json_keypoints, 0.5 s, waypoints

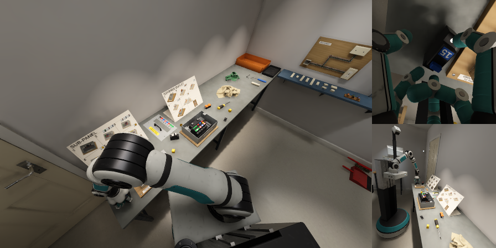R 233 490 76, 0 0 -100, 0 -100 0, 55, tips 0 -61 147, 53 -17 147, -12 -17 93, -14 19 146, -24 -7 147. Base. Camera 15 173 921, 62 -15 -77, -23 -97 0
{"arm": {"points": [233.0, 490.4, 195.6, 233.1, 527.4, 75.5, 233.0, 452.9, 75.6], "thumb": [0.0, -61.2, 146.7], "index": [52.5, -16.8, 146.6], "middle": [-12.0, -16.7, 93.4], "ring": [-14.2, 19.4, 146.3], "little": [-23.6, -7.4, 146.9]}, "base": [0.0, 0.0, 0.000]}

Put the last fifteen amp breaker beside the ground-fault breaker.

{"arm": {"points": [232.8, 489.6, 188.5, 233.0, 525.8, 68.6, 232.9, 453.6, 68.5], "thumb": [0.0, -61.4, 146.5], "index": [43.5, -13.8, 146.6], "middle": [-12.3, -16.9, 93.8], "ring": [-11.2, 15.4, 146.3], "little": [-18.6, -6.4, 146.9]}}
